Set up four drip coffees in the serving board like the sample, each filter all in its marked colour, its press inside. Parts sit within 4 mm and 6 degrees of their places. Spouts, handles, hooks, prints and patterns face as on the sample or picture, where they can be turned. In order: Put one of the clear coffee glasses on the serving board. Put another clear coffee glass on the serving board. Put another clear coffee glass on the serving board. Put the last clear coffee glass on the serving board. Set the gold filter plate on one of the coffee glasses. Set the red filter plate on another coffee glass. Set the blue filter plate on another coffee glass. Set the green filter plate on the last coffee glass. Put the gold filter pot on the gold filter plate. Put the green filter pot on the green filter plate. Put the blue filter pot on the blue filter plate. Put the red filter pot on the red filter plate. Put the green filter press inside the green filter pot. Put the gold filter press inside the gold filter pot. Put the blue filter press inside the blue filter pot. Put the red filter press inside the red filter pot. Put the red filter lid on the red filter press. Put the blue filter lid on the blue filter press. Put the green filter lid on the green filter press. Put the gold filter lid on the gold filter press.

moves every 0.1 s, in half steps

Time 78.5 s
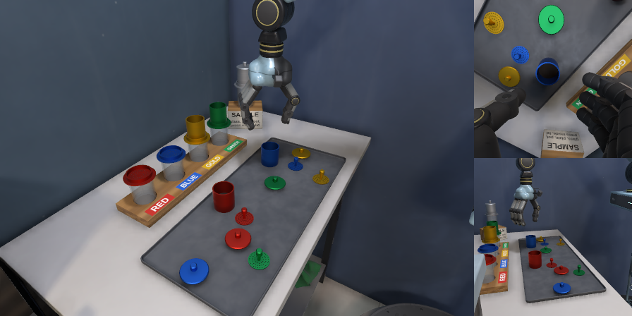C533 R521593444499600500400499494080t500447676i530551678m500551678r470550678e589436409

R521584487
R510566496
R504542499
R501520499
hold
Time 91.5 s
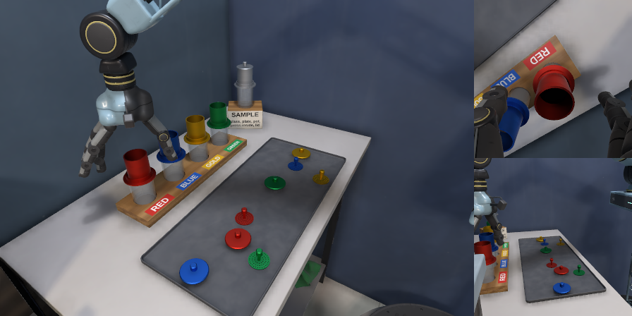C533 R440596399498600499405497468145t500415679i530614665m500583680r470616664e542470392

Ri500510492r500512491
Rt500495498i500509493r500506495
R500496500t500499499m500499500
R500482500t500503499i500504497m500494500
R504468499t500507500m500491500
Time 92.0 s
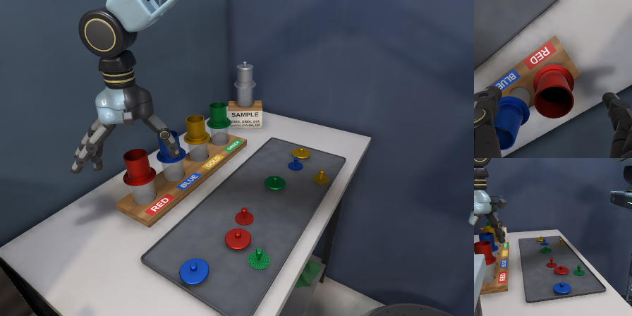C533 R439594399498600499405497468150t500412676i530625657m500585678r470624657e543470392

R521462487500496500500t500509500m500490500
R541466473500492500500t500510500m500490500
R559476460500488500500t500509500m500490500
R569484453500486500500t500507500m500490500
R576494448500486497500t500506500m500489500
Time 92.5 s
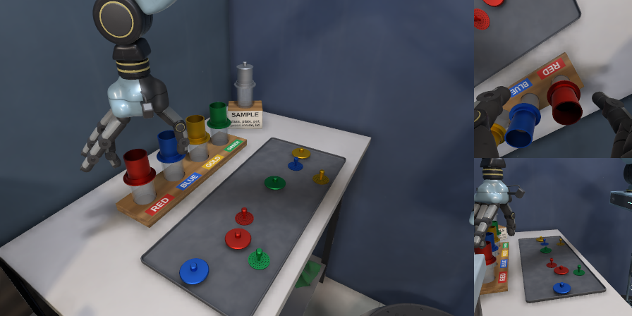C533 R452588390497600499408497460121t500425677i530625657m500569678r470624657e551458390

R577498447500486497500t500506500m500489500
R579500445500486497500t500507499m500489499
R581498445499484499500t500508499m500489500
R581498445499484499500t500508499m500489500
R581500445500486497500t500509500m500489499
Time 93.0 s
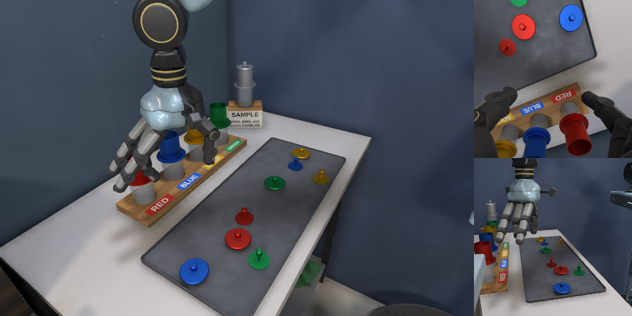C533 R472587377498600499414497449093t500435676i530625657m500552678r470624657e561445385

R580504447501486499500t500509500m500489494
R579506445501486499500t500510500m500489489
R580510447500484497500t500510500m500489485
R579516445500484497500t500509500m500490488e527476487
R577526447499486499500t500509496m500491493
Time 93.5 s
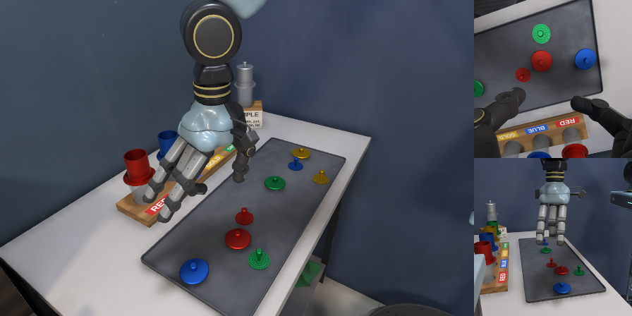C533 R492590363499600499422499438061t500448676i530625657m500533661r470624657e569436380

R574532450499486499500t500510491m500490498
R569544453499486499500t500511487m500490500
R560554458500486497500t500510486m500495500
R551564466501486499500t500510490m500495500
R539572474501486499500t500509495
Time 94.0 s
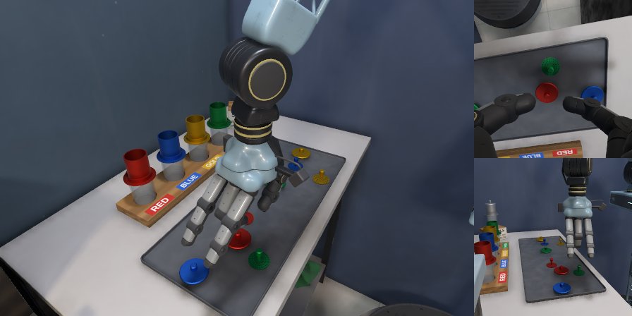C533 R507603353500600500430499429033t500466658i530625657m500523660r470624657e568436375

R527574481500488500500t500507499
R514570491499492499500t500506500
R506558497t500505501
R501544499500498500500t500506500
R500524500t500505500
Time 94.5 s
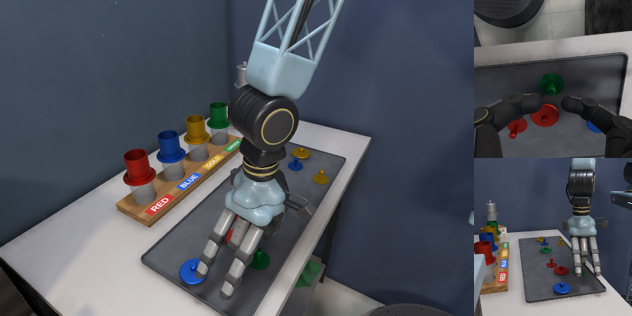C533 R510618351500600499434500425023t500474658i530625657m500521660r470624657e558444372

Rt500501499i500499501m500497499
Rt500501498i500495504m500494497r500496504
Rt500502500i500499500m500500499r500501500
R500500500i500501499m500502501
R500508500t500502501m500498502r500501499
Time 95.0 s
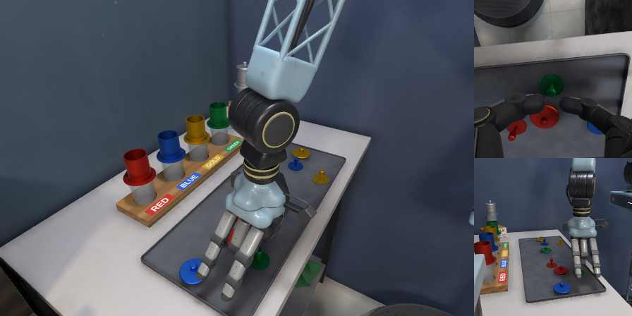C533 R510618351500600499434500425019t500477658i530624657m500519660r470624658e557445372

R501520501t500505500
R501526501t500505500m500495500
R501524501t500505500m500495500
R500514500t500504500m500495500
R500506500t500504500m500495500
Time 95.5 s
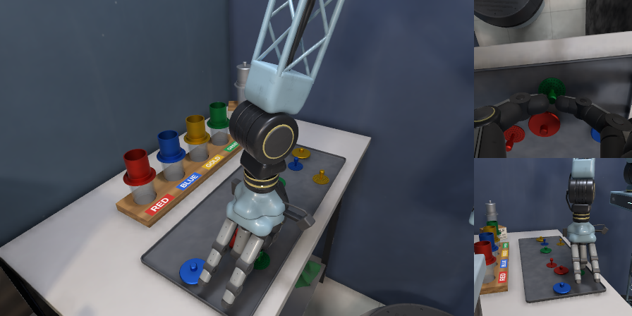C533 R510623352500600499434500425006t500483658i530625657m500512660r470623659e554448371

Rt500501500m500498500
Rt500501498i500499501m500496498r500501499
Rt500504497i500493506m500493496r500498502
Rt500505496m500490494r500493505
R501500501i500492506r500491507
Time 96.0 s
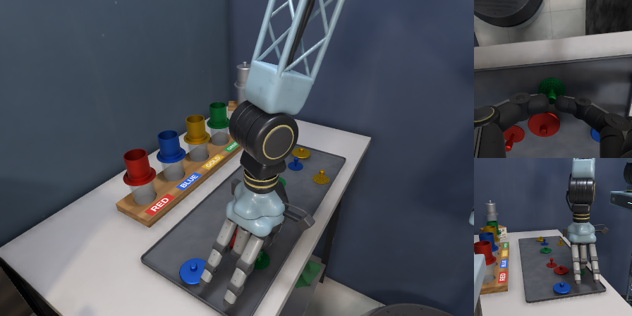C533 R510623352500600499434500425006t500482658i530619662m500512660r470616664e553448371

Rt500507497i500492506r500492506
R501490501i500492506m500490495r500496503
R501470501500502500500i500492505r500499501
R499442507500506500500i500492505
R497418514500510500500i500492505
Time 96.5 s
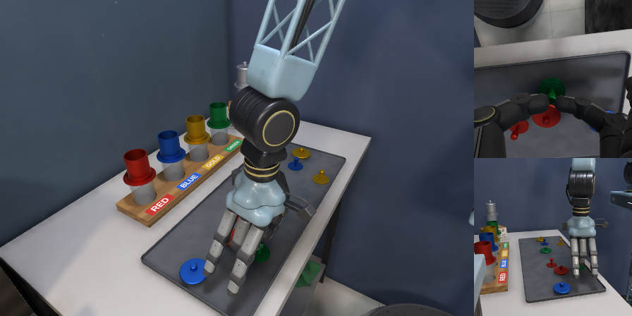C533 R510618352500600499432500426006t500483659i530607670m500512660r470609670e557445372

R493404527500514500500i500492505r500499500
R491400544500516500500i500492504
R486406562499516499500r500498501
R484416579499514499500t500506496i500496502r500495503
R481430591499514499500i500497501r500494503
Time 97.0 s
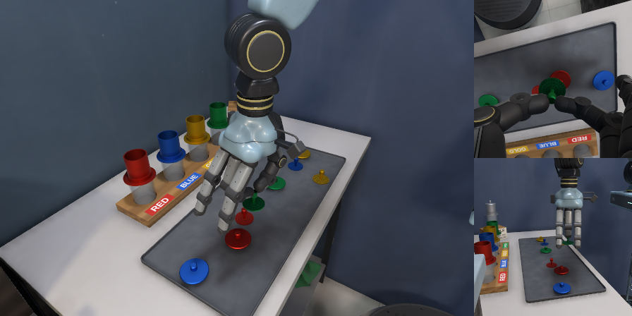C533 R507595364500600499424499435006t500483659i530597675m500512660r470606671e575432379

R478442599500516500500
R477454603500516500500r500496502
R476462608500516500500r500495502
R476470611501516499500
R477476612501516499500
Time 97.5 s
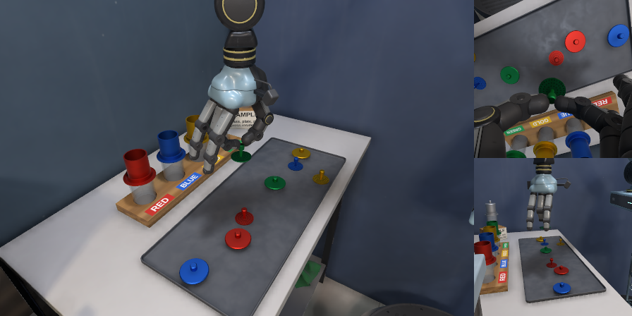C533 R501582393500600499415500447006t500483659i530595676m500512660r470597675e582431389

R476484613500516500500r500497501
R477488615500516500500
R476492616501514501500
R476494613501514501500
R476498613501516501500
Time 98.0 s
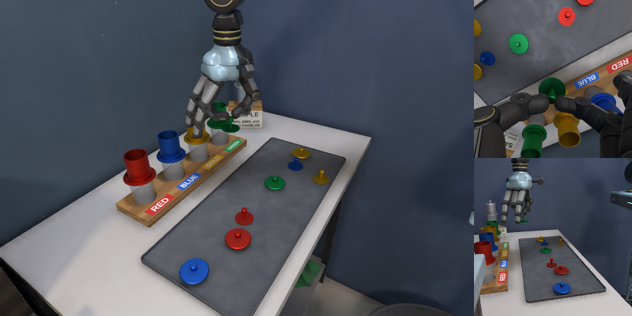C533 R495580421500600499409499459006t500483659i530595676m500512660r470594676e582436400

R476500613501516499500
R474500615501516499500
R476500613501516501500
R477500615501516501500
R477498615501514501500
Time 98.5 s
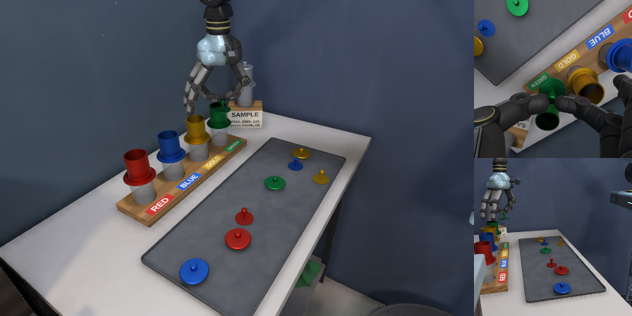C533 R489580446500600499404500471006t500483659i530595676m500512660r470594676e578445412

R476502608501514501500
R478506594501512501500
R487512571501510501500
R491516547501508501500
R495516523
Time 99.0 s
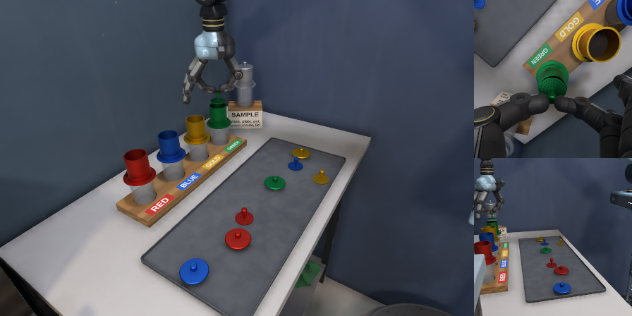C533 R484582468499600499402499481006t500483659i530595676m500512660r470594676e574455421

hold
R500502500
hold
hold
R499502501
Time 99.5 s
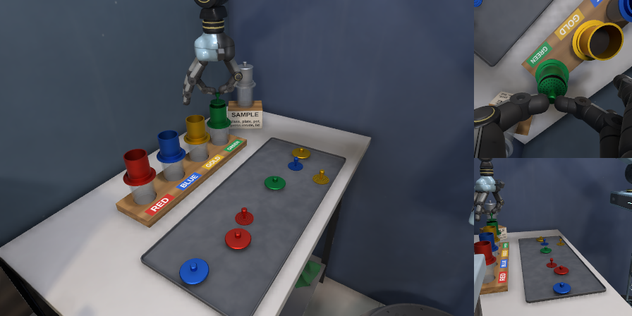C533 R484583469499600499402499481006t500483659i530595676m500512660r470594676e573456422

R499508501
R500516500
R500522500
R500528500
R500532500
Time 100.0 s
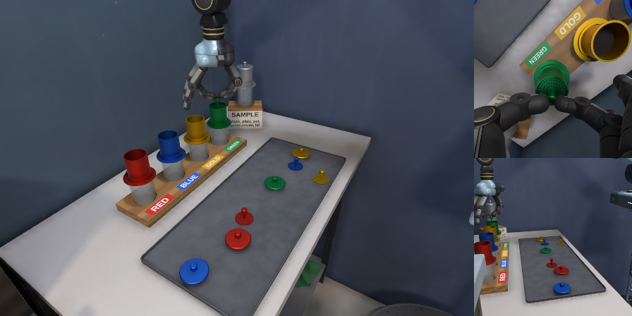C533 R484588469499600499402499481006t500483659i530595676m500512660r470594676e572458423

R501532501
R501522501
R501510501
hold
R501500499
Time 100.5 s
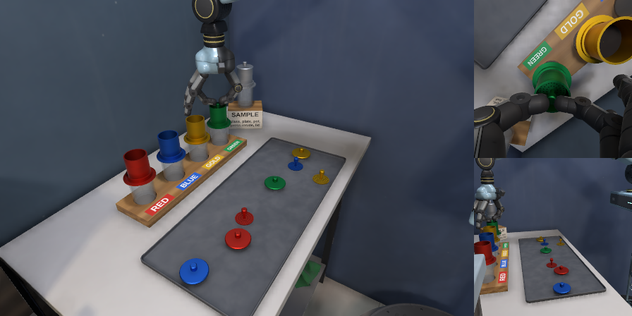C533 R484592469499600499402499481006t500483659i530595676m500512660r470594676e571460424

hold
hold
Rt500504498m500495498
R500500500t500500501m500499500
Rt500499500m500501500
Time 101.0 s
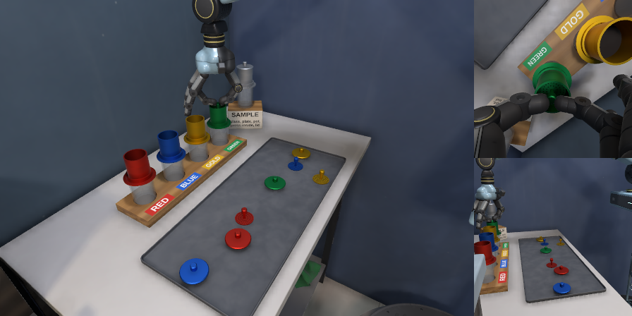C533 R484592469499600499402499481006t500482659i530595676m500512661r470594676e571460424

hold
Rt500498500m500502500
Rt500496500i500514493m500506500r500514493
Rt500494499i500520489m500508499r500517491
Rt500496499i500519488r500517490
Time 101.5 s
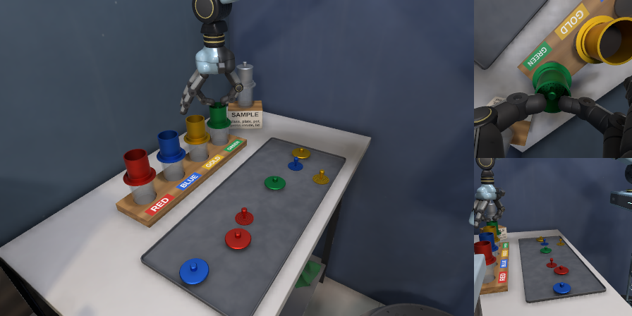C533 R484592469499600499402499481017t500478658i530610668m500518660r470608669e571460424

Rt500498499i500515489r500516489
Ri500511491m500501500r500513490
R501490499r500510492
R506472497500498500500i500504497
R522462486500494500500
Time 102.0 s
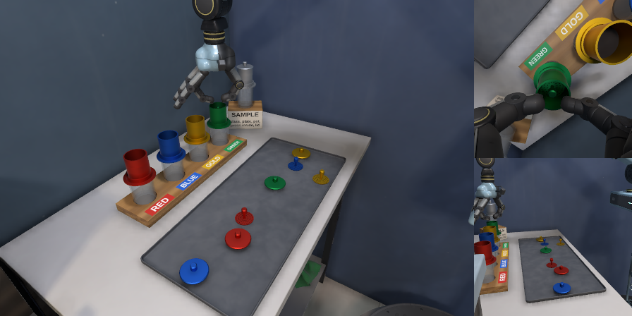C533 R485589468499600500402499480020t500477658i530624657m500520660r470624658e572459423

R551468466500488500500i500501499
R576482448499484499500
R590492440499482499500
R596498437499480499500
R597500435500480500500
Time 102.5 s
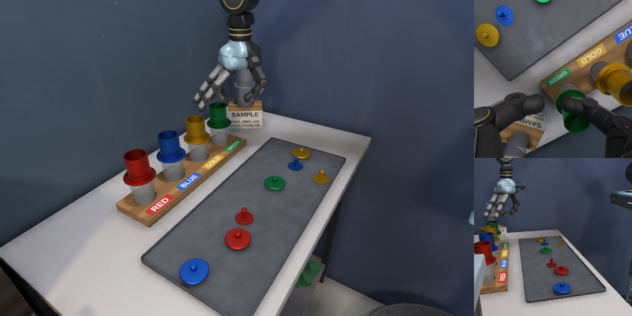C533 R505586455499600499406499466020t500477658i530625657m500520660r470624657e584444417

R597500435500480500500
R597502435500480497500
R596508437500480497500
R593512437499480499500
R594516438499480499500
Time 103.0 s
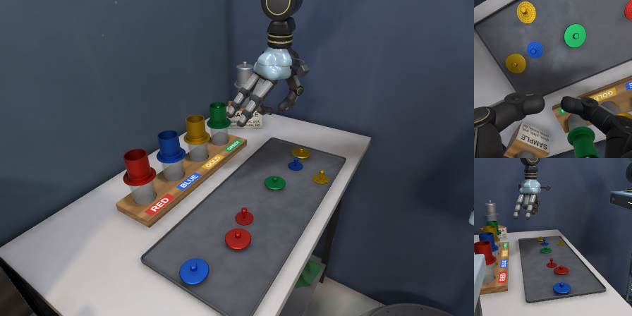C533 R528587439499600500414499450020t500477658i530625657m500520660r470624657e597432409

R594522438499480499500
R591534438499480499500
R589544441499480499500
R581556445499480499500
R572570453499480499500
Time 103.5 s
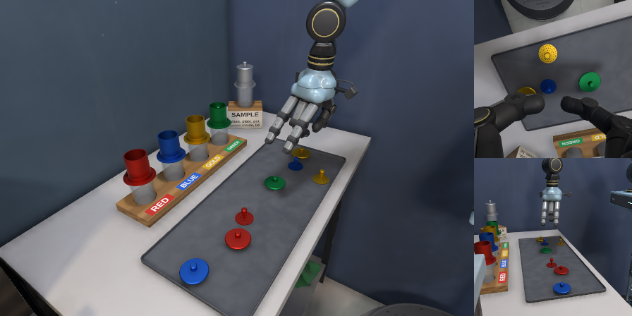C533 R550598425499600500424499435020t500477658i530625657m500520660r470624657e604427405

R558582461499480499500
R541588473499482499500
R525580483500484500500
R511566491501488499500
R506542497
